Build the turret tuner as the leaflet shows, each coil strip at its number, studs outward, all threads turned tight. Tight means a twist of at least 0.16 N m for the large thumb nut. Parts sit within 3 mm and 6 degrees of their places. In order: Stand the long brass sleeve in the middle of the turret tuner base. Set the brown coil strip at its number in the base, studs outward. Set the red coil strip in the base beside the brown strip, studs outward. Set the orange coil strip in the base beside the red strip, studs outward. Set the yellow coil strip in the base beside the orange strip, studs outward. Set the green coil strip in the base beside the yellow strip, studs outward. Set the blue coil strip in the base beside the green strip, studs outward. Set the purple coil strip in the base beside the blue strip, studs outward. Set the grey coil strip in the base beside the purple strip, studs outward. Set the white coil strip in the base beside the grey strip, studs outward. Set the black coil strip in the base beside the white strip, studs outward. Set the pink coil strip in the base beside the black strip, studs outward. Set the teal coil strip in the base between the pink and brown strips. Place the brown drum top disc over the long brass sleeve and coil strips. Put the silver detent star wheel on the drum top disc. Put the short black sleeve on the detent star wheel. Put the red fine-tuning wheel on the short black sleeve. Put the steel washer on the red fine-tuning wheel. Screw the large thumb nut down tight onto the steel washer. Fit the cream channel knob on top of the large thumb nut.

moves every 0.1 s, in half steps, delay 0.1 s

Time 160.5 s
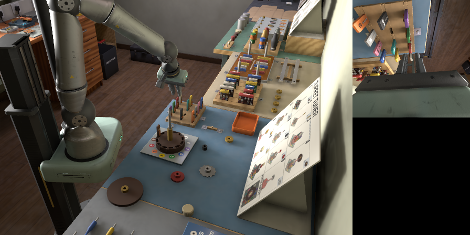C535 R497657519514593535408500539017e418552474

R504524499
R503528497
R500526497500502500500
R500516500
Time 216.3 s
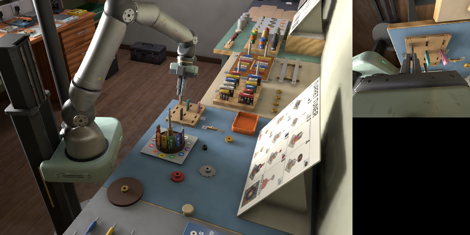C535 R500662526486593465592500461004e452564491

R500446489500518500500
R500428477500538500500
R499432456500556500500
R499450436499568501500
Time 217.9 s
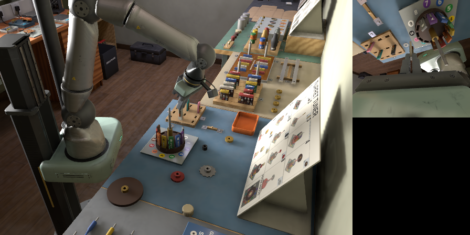C535 R499647471474593527428500431004e434554468

R499544465499530499500
R499534487500512500500
R501518499500504500500
hold
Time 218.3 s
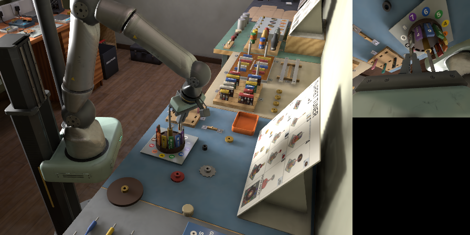C535 R499654466478593531418500443004e436555467

R499500501
hold
R500502500
R501508501
R500516503
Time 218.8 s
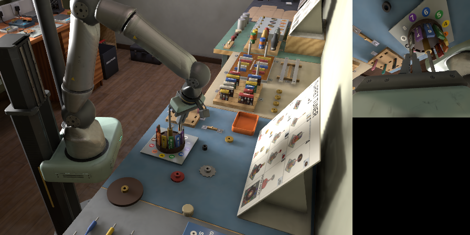C535 R499654466478593531418500442004e436555467

R500520503
R500520500
R500514500
hold
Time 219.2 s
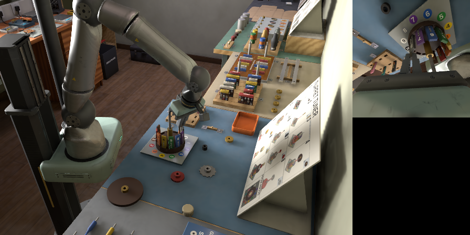C535 R499658466478593530418500442004e437556467

hold
R500502500500498500510
hold
R500502500500500500500
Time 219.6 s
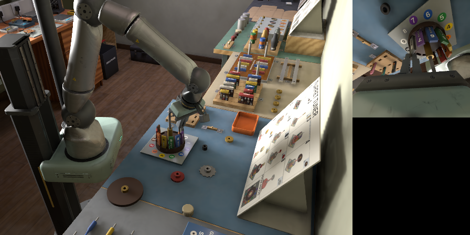C535 R499659466478593530419500442013e438556467

hold
R500492500
R500478500
R500466506500486500500
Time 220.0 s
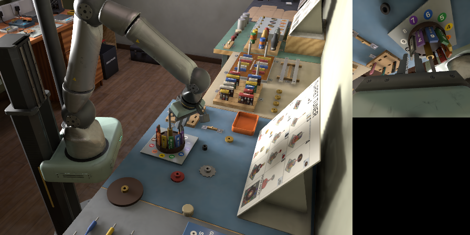C535 R499659466478593530419500442014e438556467

R501456516500460500500
R501460527500438500500
R501474538500426500500
R502490542500420500500
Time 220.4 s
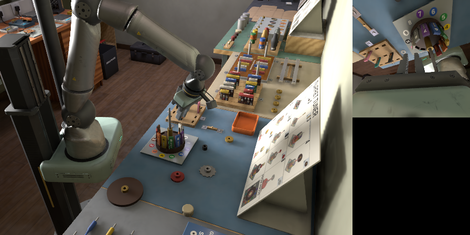C535 R499649471469593521443500418014e437555469

R501500541500420500500
R501504538500420500503
R502506537500420500500
R502508537500420500500
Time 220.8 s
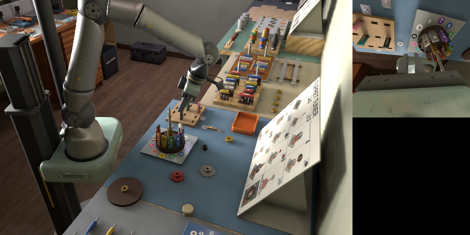C535 R500649480463593499502500400017e440556473

R501508538500420500500
R501510538500420500500
R501512538500420500500
R501516541500424500500
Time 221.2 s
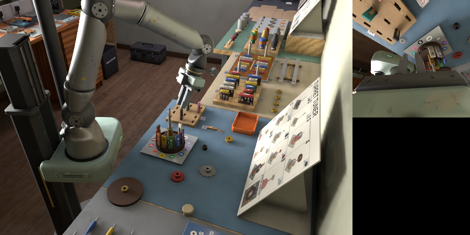C535 R500651487469593480554500416017e441557476

R501518544500430500500
R501520535500444500500
R503520523500466500500
R500516511500484500500
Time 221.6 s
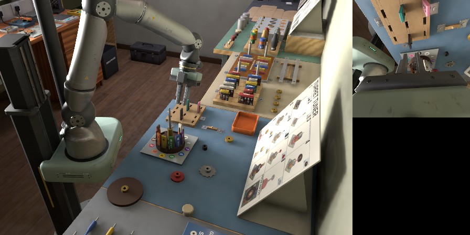C535 R500655496483593467589500455017e440557479

hold
hold
hold
hold
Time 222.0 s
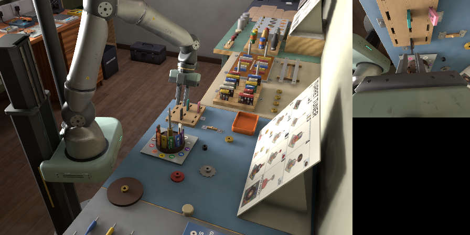C535 R500657497485593465592500461017e441557480

hold
R501510499
R503522497
R503528497
R501526499
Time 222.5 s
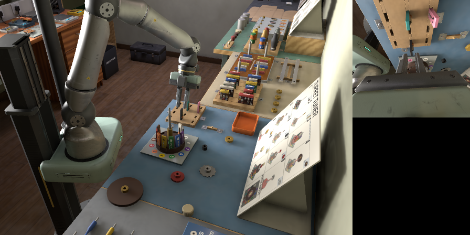C535 R501661497485593466592500461017e443558480

R500516500
hold
hold
R500500500500500500482
hold
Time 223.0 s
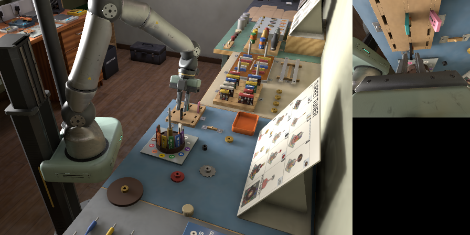C535 R501663497485593465592500461017e444558480

hold
hold
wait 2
R500484500
R499470496500506500500
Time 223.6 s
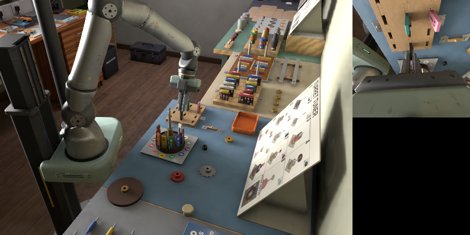C535 R501663497485593465592500461004e443558480

R496466479500532500500
R492468460500560500500
R489474455500576500500
R489482455500582500500
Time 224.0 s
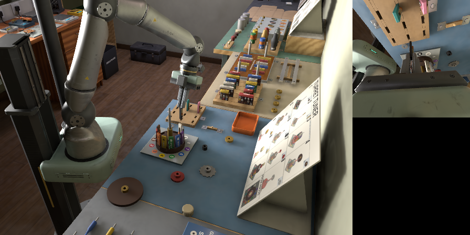C535 R500655491475593472575500434004e441557477

R491488456500586500500
R489490457500586500500
R489490457500584500500
R491490456500584500500
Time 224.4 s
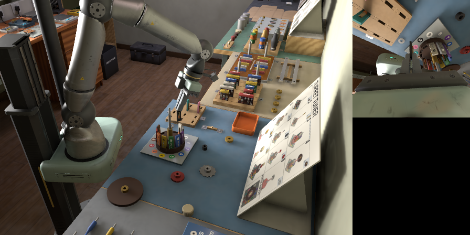C535 R497652481464593493519500402004e439556473

R489494452500578500500
R489500452501568501500
R492510466500546500500
R496520484499522501500
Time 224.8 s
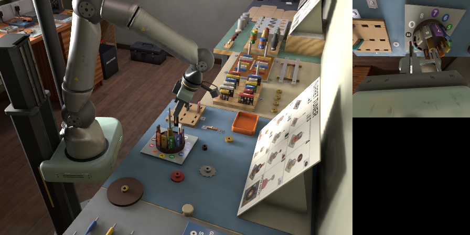C535 R495651472465593512468500405004e436555470

R499516496
hold
hold
hold
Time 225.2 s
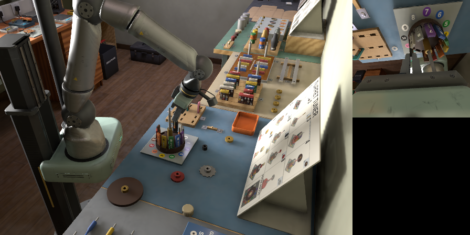C535 R494654470465593515459500409004e436555469

R499510501501500499500
R499518501
R500522500
R500520500
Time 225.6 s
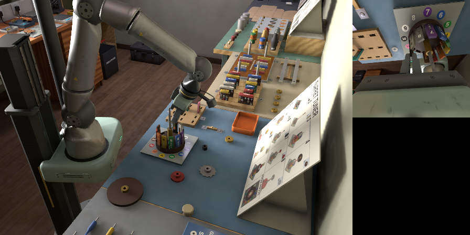C535 R494657470466593516459500409004e438555469

R500514500
hold
hold
R500500500
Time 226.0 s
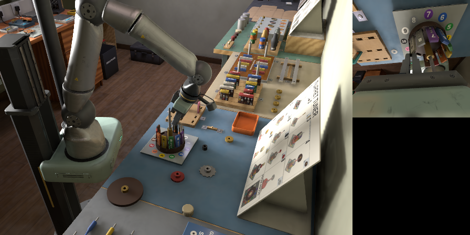C535 R494659470466593516459500409004e438556469

hold
hold
hold
R500500500500500500510
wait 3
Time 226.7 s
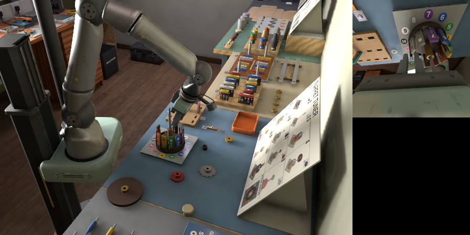C535 R494659470466593516459500409014e438556469

R500496500
R500484500
R501464504500494500500
R506442511500474500500
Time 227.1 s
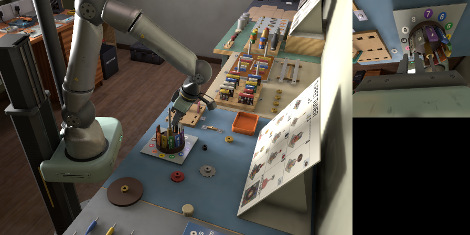C535 R494656470466593516459500409014e437555469

R515436527500454500500
R529452547499440501500
R537476561499430501500
R539498563500424500500
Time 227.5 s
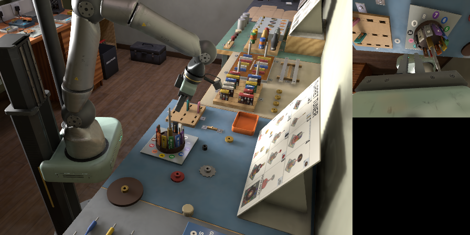C535 R499645478463593501496500400014e439556472

R537512561500424500503
R537520561500424500500
R537522561500424500500
R537522561501424499500
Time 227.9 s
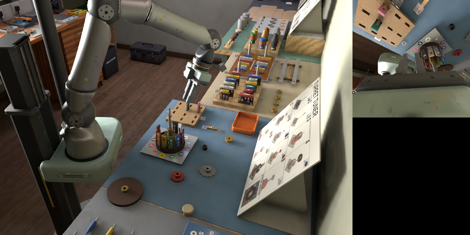C535 R508647492468593480553500415017e448560478

R540526564501428499500
R537530564499438499500
R535530556499452499500
R521526536501470499500
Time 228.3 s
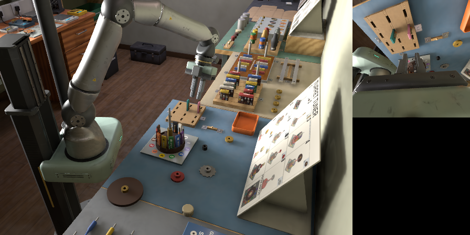C535 R516653506482593467588500452017e456564484

R510522516501486499500
R503510506
R501502501500500500500
hold
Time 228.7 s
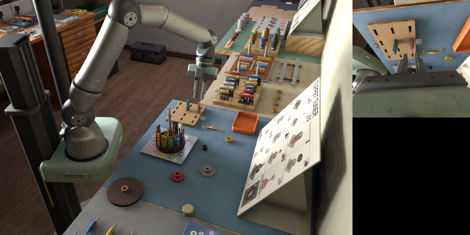C535 R519657509486593465592500462017e457565485

hold
hold
R500512497
R501524496
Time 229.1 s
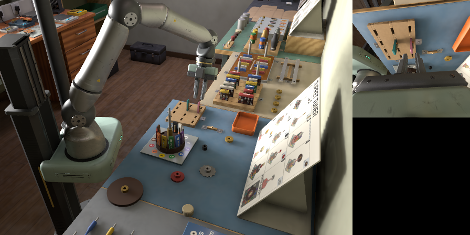C535 R519657509486593466592500461017e457565485

R501528499
R500524500500498500500
R500514500
hold
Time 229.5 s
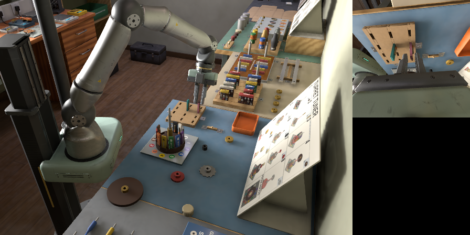C535 R519663509486593465593500462017e459566486

hold
R500500500500500500482
hold
hold
hold
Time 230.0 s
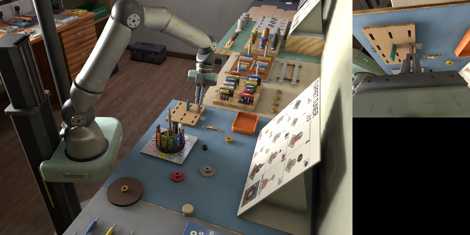C535 R519663509486593465593500462004e459567486

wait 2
R500486500
R497470497500502500500
R483454477500512500500
R465442456500524500500
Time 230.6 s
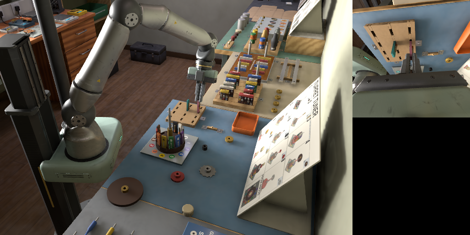C535 R517657507485593466591500459004e456564484

R451438439500536500500
R446440430499548501500
R444444429500554503500
R443446430501558501500
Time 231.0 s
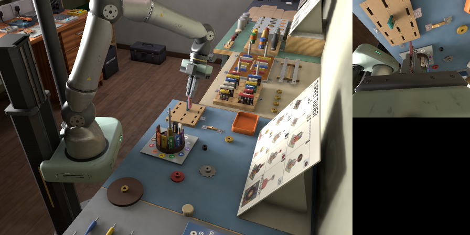C535 R507645494476593472575500434004e445559479

R441448429500560500500
R443458427499558501500
R446498430499556501500
R451540439500552500500
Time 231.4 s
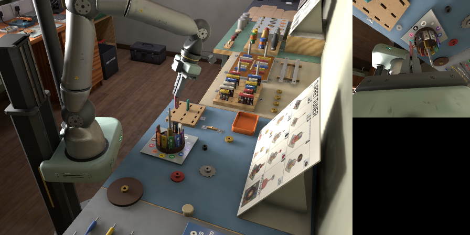C535 R493637476465593487534500406004e428553472

R469570460501542501500
R487580481500530500500
R497566494499518501500
R499540499
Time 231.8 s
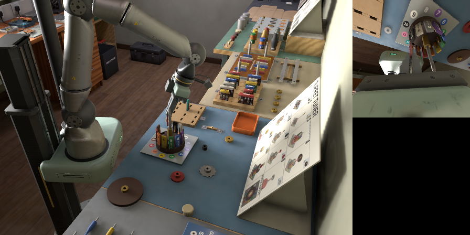C535 R488652471462593496510500401004e431554471

R500518500
hold
R500500500
hold
R500502500
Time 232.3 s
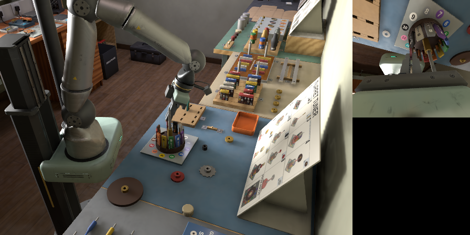C535 R488654471463593496510500400004e432554471

R501508501
R501516501
R500522500
R500520500
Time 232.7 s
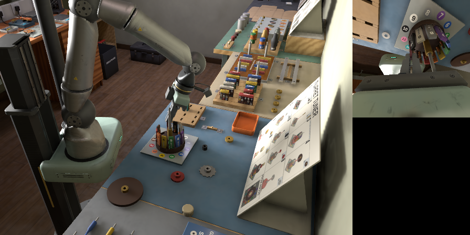C535 R489657471462593496510500400004e434554471

R500512500
hold
hold
hold
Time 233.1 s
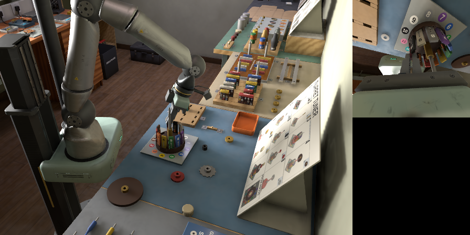C535 R488659471462593496510500400004e435555471

hold
R500502500500502500510
hold
hold
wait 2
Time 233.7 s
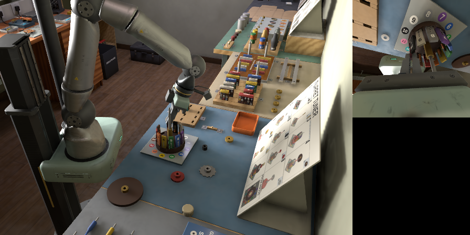C535 R488659471462593497509500400004e435555471

hold
hold
hold
R500492500
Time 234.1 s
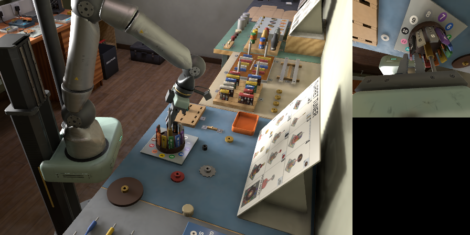C535 R488659471462593497509500400014e435555471

R500478500
R504458507500492500500
R508434517500478500500
R517436540500462500500
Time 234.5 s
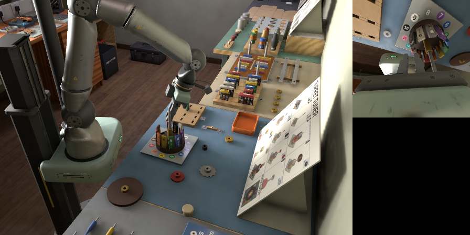C535 R489650473463593494517500401014e431554471

R530460568500446500500
R537490587500438500503
R539512588500434500500
R537524587500434500500
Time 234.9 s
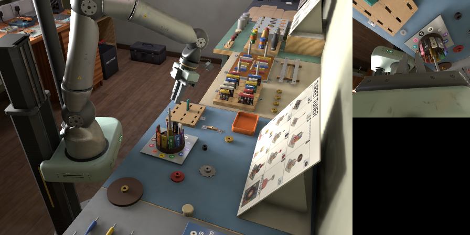C535 R497646490470593478559500419017e436555476

R539528588500434500500
R536530585501440499500
R536534580501450499500
R528532563500466500500
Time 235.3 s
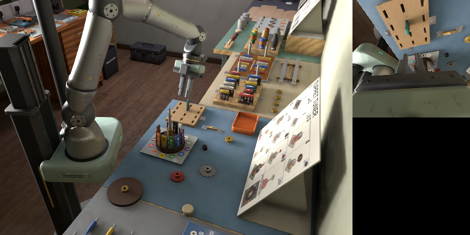C535 R505652508482593467588500453017e447560483

R515528538500482500500
R507520516501492499500
hold
R501502501
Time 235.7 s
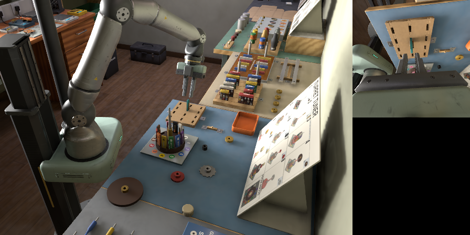C535 R508657514485593466592500461017e451562486

hold
R500500500
R500506497
R501516499
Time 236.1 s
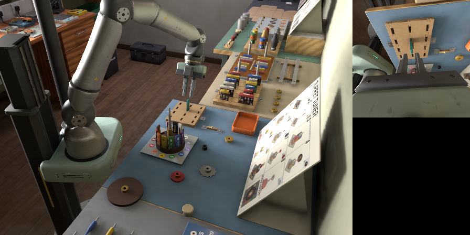C535 R508657514486593466592500461017e451562486

R501524499
R501528499
R500520500
R500508500
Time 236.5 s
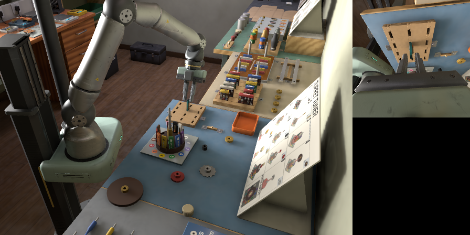C535 R508662513485593466592500461017e453563486

hold
hold
R500500500500500500482
hold
hold
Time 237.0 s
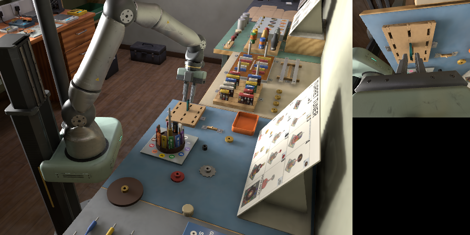C535 R508663513486593466592500461015e453563486

hold
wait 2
R500486500
R497472497
R486456474500504500500
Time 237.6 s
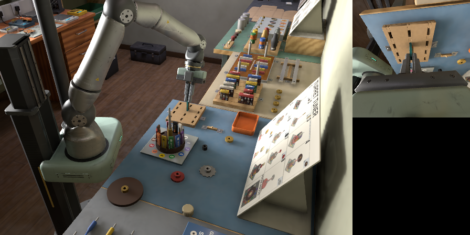C535 R508661513486593466592500461004e452562486

R472444449500512500500
R461438429500518500500
R456440420499524501500
R454442416499528501500
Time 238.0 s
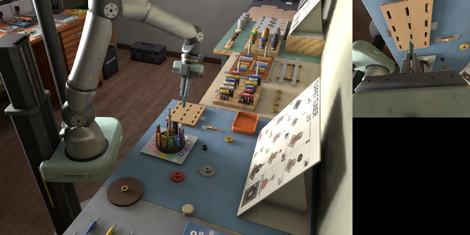C535 R502650504483593467589500454004e442557481

R453444415499530501500
R453448412500532500500
R453458412500532500500
R454496419499530501500
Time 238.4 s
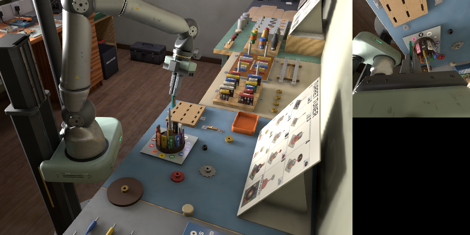C535 R492638484476593472576500435004e425553474

R461540429499526501500
R476570453499520501500
R489582477500516500500
R497566494
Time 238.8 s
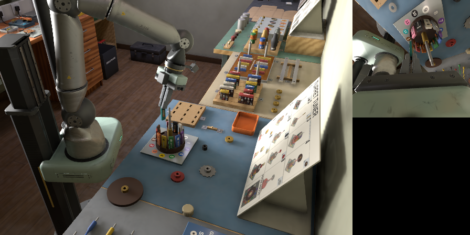C535 R483646469470593477560500420004e422552472

R499540499500502500500
R500518500
hold
hold
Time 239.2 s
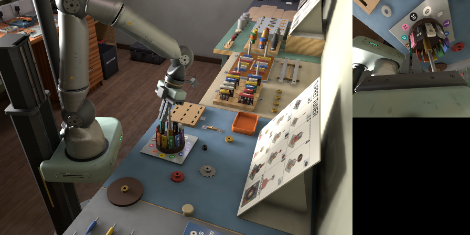C535 R483654468469593478558500419004e424552472

R501508501
R501516501
R501520501
R500518500
